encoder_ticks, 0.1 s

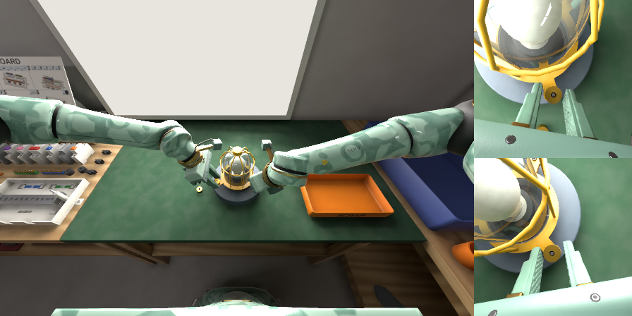R joints 102 31 -116 123 -150 70 59, 451 -72 71, 39 20 -90, 47 -88 1, 29. L joints 107 33 -122 106 -90 45 -41, 458 72 70, -1 -43 -90, -100 3 -1, 29. Torso joints 294. Base. Head 0 49. Camera 162 0 526, 66 0 -75, 0 -100 0
3206,2400,723,3446,343,2849,2716,29,3263,2428,665,3256,1029,2559,1581,29,294,0,0,2048,2047,2603

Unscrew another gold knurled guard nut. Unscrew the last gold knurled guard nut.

3198,2343,735,3438,295,2990,2882,29,3239,2406,697,3180,1131,2664,1252,29,293,0,0,2048,2047,2603
